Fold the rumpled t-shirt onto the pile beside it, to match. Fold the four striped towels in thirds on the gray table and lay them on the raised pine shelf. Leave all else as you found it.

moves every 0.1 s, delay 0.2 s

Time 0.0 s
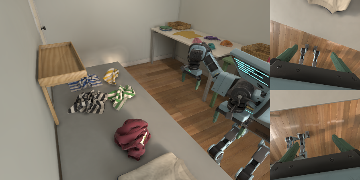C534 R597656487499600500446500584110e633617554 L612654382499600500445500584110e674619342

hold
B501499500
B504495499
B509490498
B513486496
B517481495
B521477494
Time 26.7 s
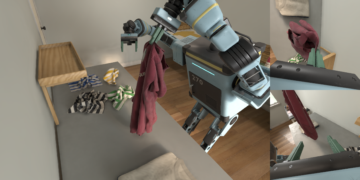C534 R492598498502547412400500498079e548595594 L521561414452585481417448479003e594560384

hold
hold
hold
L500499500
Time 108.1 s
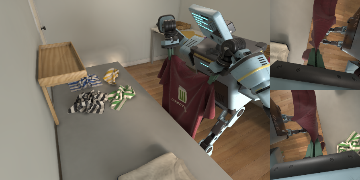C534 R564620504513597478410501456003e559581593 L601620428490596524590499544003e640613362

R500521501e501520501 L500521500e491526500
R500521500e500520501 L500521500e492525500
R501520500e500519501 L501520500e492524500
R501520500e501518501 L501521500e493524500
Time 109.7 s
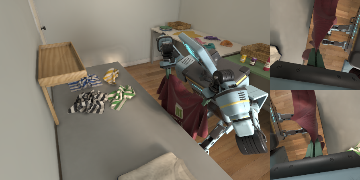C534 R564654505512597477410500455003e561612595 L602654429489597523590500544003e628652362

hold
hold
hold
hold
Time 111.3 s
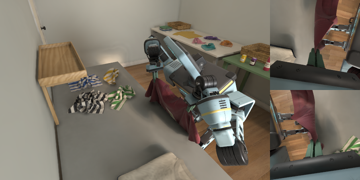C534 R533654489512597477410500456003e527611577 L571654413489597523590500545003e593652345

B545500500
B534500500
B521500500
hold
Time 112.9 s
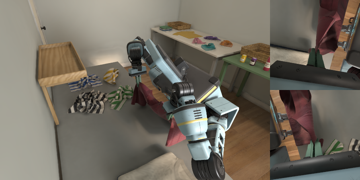C534 R510654478512597477410500455003e507611567 L547655401489597523590500544003e573652335

hold
hold
hold
hold
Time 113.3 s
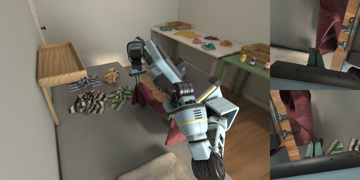C534 R510654478512597477410500455003e507611567 L547655401489597523590500544003e573652335

hold
hold
hold
hold
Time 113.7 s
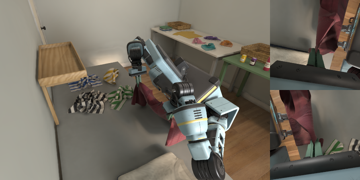C534 R510654478512597477410500455003e507611567 L547655401489597523590500544003e573652335

hold
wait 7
R500500500499500499500
R501504501493500497500 L501503502
R503508503488500494500 L502507504e506498497
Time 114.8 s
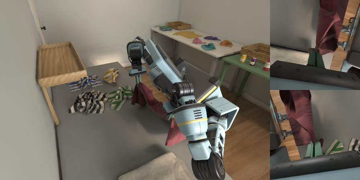C534 R510654478512596476410500456003e507612567 L547655401489597523590500544003e573652335

R503510505485500493500 L502509505e509496496
R503510504484500493500 L503508505e509497495
R503509504484500492500 L503508504e507497497
R504509504484500492500 L503508504e507497497
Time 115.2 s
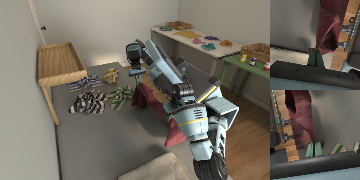C534 R511658479520589460410500456003e506625578 L548657403489597523590500544003e576651333

R503509504484500492500 L503509505e504498499
R503508505484500493500 L503509504e505499498
R503508505485500493500 L502508504e506498497
R503508505485500493500 L502508504e506495499
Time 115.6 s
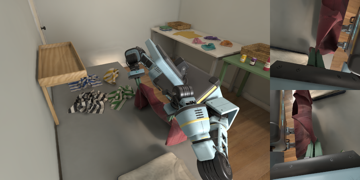C534 R512662481530574440410500456003e509645588 L549661405489597523590500544003e578651332

R503508505484500492500 L503508505e504497499
R502507505484500492500 L503508505e504499498
R502508505485500493500 L503508504e504500498
R503508505485500493500 L503509504
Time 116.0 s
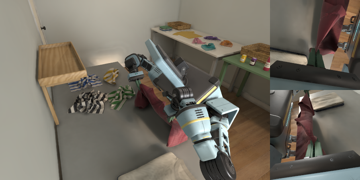C534 R513665483537555425410500456003e516664594 L550665407489597523590500544003e580649332

R503507506484500493500 L503509504
R502506506485500493500 L502508504
R501504504491500495500 L501504503
hold
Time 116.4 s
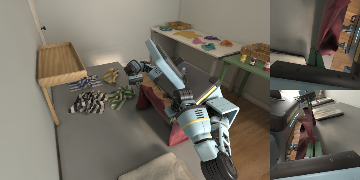C534 R514668485541531415410499456003e527680596 L552669409489597523590500545003e581650331

hold
hold
hold
hold
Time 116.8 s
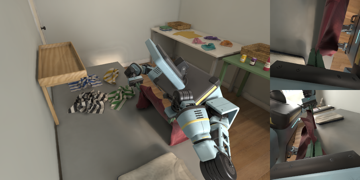C534 R514669486542526413410500456003e528682596 L552669409489597523590500544003e580650331

hold
hold
hold
hold
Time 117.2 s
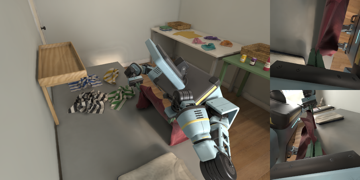C534 R514669486542526413410500456003e528682596 L552669409489597523590500544003e580650331

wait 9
R498499499500500501500 L499500499
R491498495503500503500 L491498494499500500500
R483497490507500505500 L483496489497500501500
R479496487509500506500 L479495487496500501500
R479496487509501507500 L479495486496500501500e500492501
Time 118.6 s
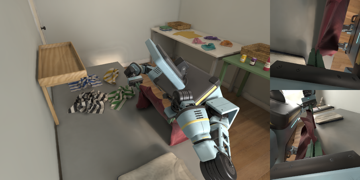C534 R512668485541530414410499456003e522675596 L549669408489597522590500545003e580651332

R480496488508501507500 L479495487496500501500e503488499
R479496487508500507500 L479494487496500502500e500490502
R478496487509500507500 L478494487496500502500e500491501
R478496487509501506500 L479495486497500501500e503488501
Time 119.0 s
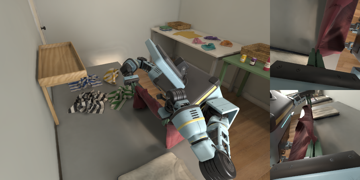C534 R503667479537545419410495456003e512657592 L541666402488598516590504544003e579647332

R479495488508501506500 L479495486497500501500e501489502
R481496489508500506500 L481495488497500501500e499490503
R488497493505500504500 L488496493
L495498497499500501500
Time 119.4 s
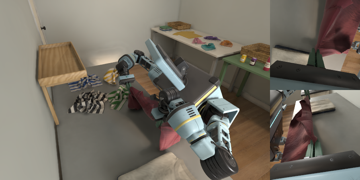C534 R494665473532559425411492456003e505640584 L532664396487598512589507544003e579643333

hold
hold
hold
hold
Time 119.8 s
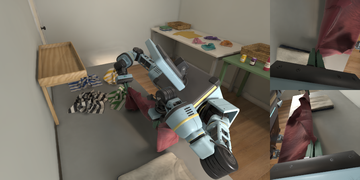C534 R492664472530561427411492456003e505639583 L529663394486598510589508544003e579642333

hold
hold
hold
hold
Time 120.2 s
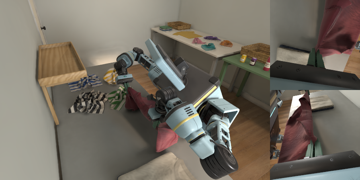C534 R492664472530561427411492456003e505639583 L529663394486598510589508544003e579642333

hold
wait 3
R500500500500500501500
hold
hold
